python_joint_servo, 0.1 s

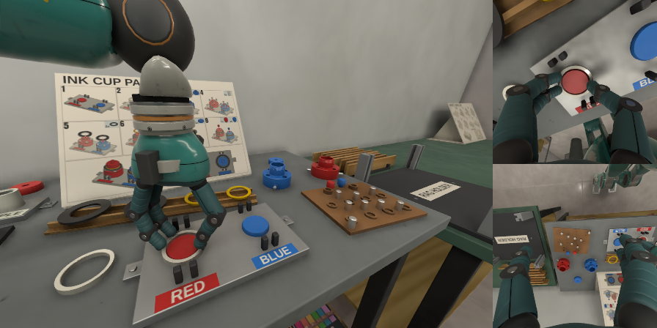R joints -14 108 64 123 -55 109 139, 261 -355 306, 1 -2 -100, 1 100 -2, 126, tips 0 -75 146, 12 74 147, -12 74 147. L joints 93 29 -77 100 -97 86 -34, 395 -27 34, 1 2 -100, -55 -83 -2, 36, tips 0 26 145, 12 -27 146, -12 -27 146. Torso joints 468. Base. Head -23 20. Camera 193 -37 208, 86 -37 -34, -40 -92 0
right.servo_j([-0.251, 1.882, 1.114, 2.140, -0.957, 1.904, 2.422])
right.gripper.move(0.126)
right.move_thumb(0.000, -0.075, 0.146)
right.move_index(0.012, 0.074, 0.147)
right.move_middle(-0.012, 0.074, 0.147)
left.servo_j([1.627, 0.505, -1.349, 1.738, -1.688, 1.507, -0.590])
left.gripper.move(0.036)
left.move_thumb(0.000, 0.026, 0.145)
left.move_index(0.012, -0.027, 0.146)
left.move_middle(-0.012, -0.027, 0.146)
torso.move(0.468)
base.move(0.000, 0.000, 0.000)
head.move(-0.408, 0.350)

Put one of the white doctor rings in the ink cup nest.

left.servo_j([1.627, 0.505, -1.349, 1.737, -1.688, 1.507, -0.588])
left.gripper.move(0.038)
left.move_thumb(0.000, 0.034, 0.145)
left.move_index(0.012, -0.035, 0.146)
left.move_middle(-0.012, -0.035, 0.146)
head.move(-0.406, 0.350)
